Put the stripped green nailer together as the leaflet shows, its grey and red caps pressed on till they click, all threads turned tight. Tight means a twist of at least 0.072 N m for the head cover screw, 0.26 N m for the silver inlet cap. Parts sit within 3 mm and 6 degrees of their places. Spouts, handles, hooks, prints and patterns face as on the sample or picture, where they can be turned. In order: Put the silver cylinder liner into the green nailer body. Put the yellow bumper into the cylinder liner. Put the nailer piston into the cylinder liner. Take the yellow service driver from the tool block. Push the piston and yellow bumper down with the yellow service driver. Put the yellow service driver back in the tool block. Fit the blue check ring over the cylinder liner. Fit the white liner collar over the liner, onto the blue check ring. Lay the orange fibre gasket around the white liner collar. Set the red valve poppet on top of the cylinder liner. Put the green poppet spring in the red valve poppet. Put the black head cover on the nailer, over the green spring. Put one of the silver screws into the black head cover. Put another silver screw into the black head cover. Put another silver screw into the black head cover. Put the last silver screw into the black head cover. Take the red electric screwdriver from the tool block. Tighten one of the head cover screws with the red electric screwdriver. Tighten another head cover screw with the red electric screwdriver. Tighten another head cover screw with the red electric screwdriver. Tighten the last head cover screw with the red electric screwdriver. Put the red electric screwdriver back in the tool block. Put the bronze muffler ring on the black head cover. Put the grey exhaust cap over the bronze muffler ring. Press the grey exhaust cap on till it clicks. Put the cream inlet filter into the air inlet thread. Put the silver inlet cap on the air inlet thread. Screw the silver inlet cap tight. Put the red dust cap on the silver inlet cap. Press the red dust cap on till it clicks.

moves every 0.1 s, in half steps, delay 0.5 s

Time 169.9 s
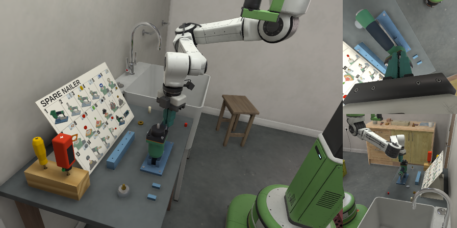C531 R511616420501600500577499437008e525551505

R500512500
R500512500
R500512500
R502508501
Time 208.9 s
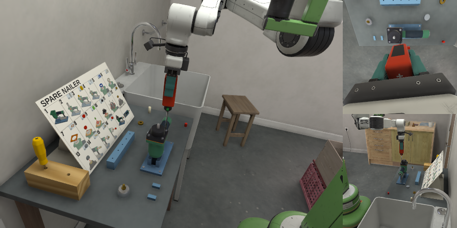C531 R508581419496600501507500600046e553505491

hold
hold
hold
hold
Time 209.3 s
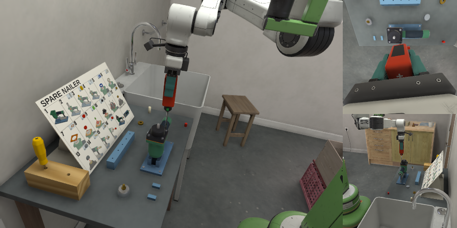C531 R508581419496600500507500600046e553505491

hold
hold
hold
hold
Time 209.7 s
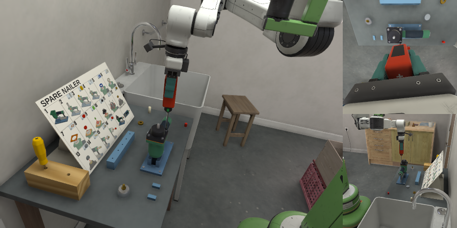C531 R508582419496600500507500600046e553505491

hold
hold
R503502499499498497500
R503490499499492497500
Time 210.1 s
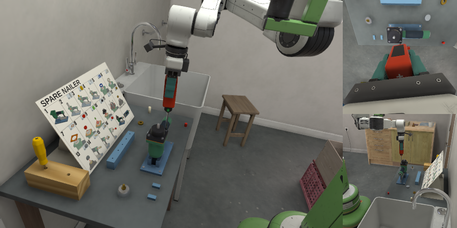C531 R508582419496600500506500600046e554505491

R504472500
R503448499e509462496
R489424494500502500500e505444487
R473412486500504500500e493442478
R445434472500506500500e460464464
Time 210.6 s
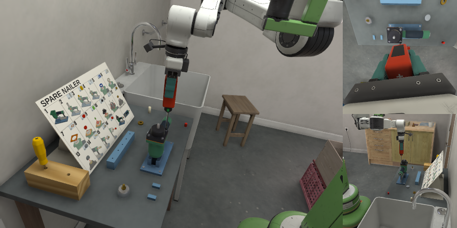C531 R508582419496600500504500600046e553505491

R420470459500506500500e432490454
R408508452500506500500e417512446
R408532452e417526443
R408544452499504502500e421538444
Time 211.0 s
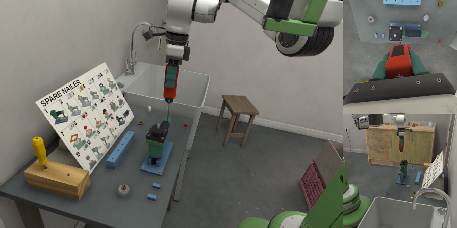C531 R507570418498600500503500600046e555498490

R408546452501506503500e424540438
R409546453e430538435
R409546453500504500500e436540433
R408546452499504502500e438544428
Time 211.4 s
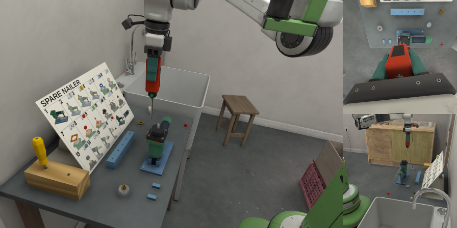C531 R491566410498600500507500600046e543495481

R408546452499504502500e445544427
R409546453501504503500e447546419
R408544455501504503500e451542412
R408546455502504501500e457542404
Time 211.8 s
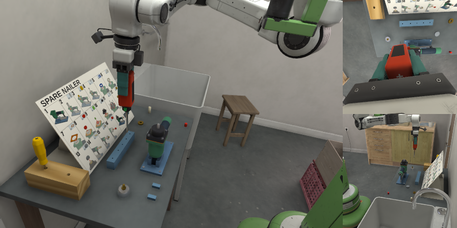C531 R471576400498600500510500599046e527503468

R408548455499506502500e459550396
R416554457e468550396
R428554465501504503500
R456548480
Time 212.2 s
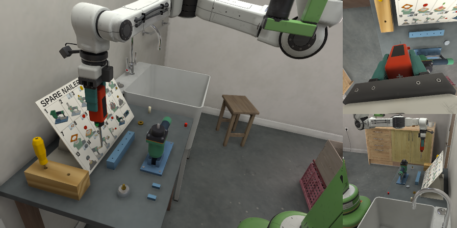C531 R452586390498600500514500599046e515512452

R481538493
R495522502
hold
hold
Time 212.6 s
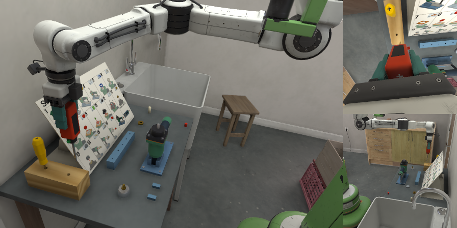C531 R434597380498600500517501599046e506522431

hold
hold
R502500501
R500504500
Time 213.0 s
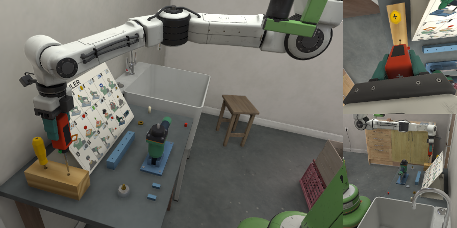C531 R430604379497600500518500598046e505528421

R500508500498500499500
R500510500
R500510500
R500508500
R501508498
R502510501
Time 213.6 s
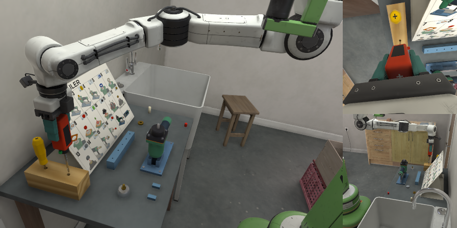C531 R430604379497600500518500598046e505529421

R502510501
hold
R503500499
hold
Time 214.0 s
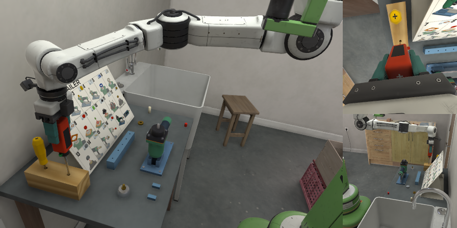C531 R430607379498600500518501598046e505531420

hold
R503512499
R503528499
R502542501
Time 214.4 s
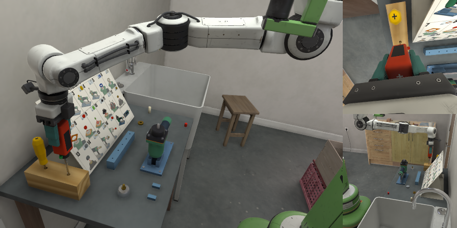C531 R430609379497600500518501598046e505532420

R502548501e499526475
R502542501e499522475
R503530499e498518481
R503516499e498512490
R503504499
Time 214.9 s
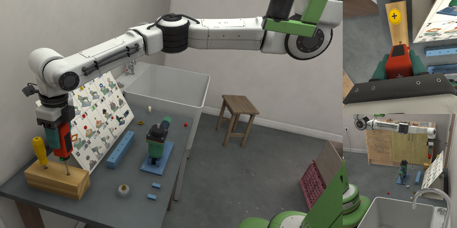C531 R430611379497600500518501598046e505534419

hold
hold
hold
hold
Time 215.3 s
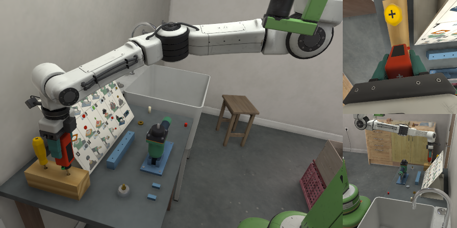C531 R430620379497600500518501598046e506539415

hold
R503496499
hold
hold
R503498499499500497515
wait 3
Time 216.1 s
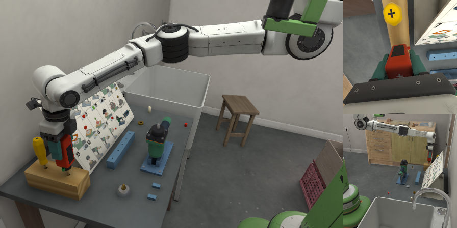C531 R430622379497600500518501598046e506539416

hold
hold
hold
hold
R500488500
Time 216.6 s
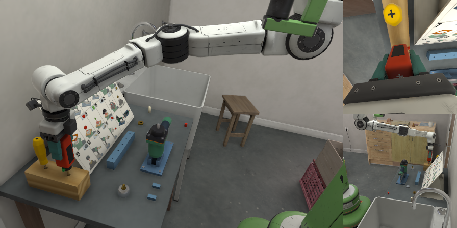C531 R430622378497600500518501598046e506539415

R502476501
R499458502
R500446500
R500434500
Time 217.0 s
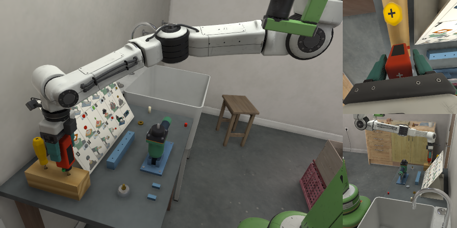C531 R430622378498600500518501598061e506539415

R503432504500502500483e496454521
R510430523500506500500
R521436547500512500500
R532472573501516498500
